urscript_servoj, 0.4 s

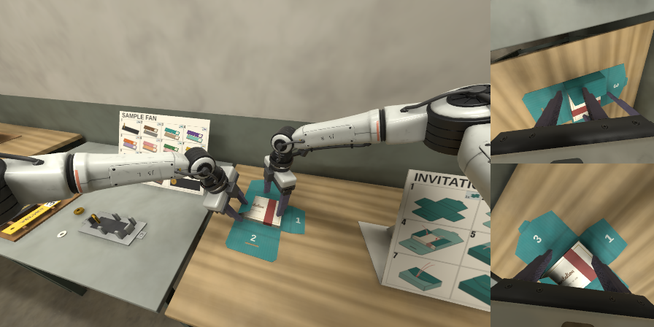R joints 106 33 -125 87 -75 64 131, 526 -210 32, 4 1 -100, -99 -9 -4, 100. L joints 94 11 -108 82 -80 50 125, 504 -85 42, 11 -40 -91, 82 -49 31, 50. Torso joints 367. Base. Camera 153 -19 502, 78 -18 -59, -22 -97 0
servoj([1.8578, 0.5797, -2.1821, 1.5143, -1.3032, 1.1157, 2.2858]) # right
rq_move(57) # right
servoj([1.6491, 0.1859, -1.8875, 1.4296, -1.3967, 0.8643, 2.1766]) # left
rq_move(155) # left
set_torso([0.367])
set_base([0.000, 0.000, 0.0000])

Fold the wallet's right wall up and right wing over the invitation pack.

servoj([1.8498, 0.5897, -2.2001, 1.5451, -1.3472, 1.0630, 2.3215]) # right
rq_move(56) # right
servoj([1.6748, 0.2263, -1.9802, 1.6151, -1.6840, 0.6360, 2.4365]) # left
set_torso([0.366])
set_base([0.000, 0.000, -0.0003])
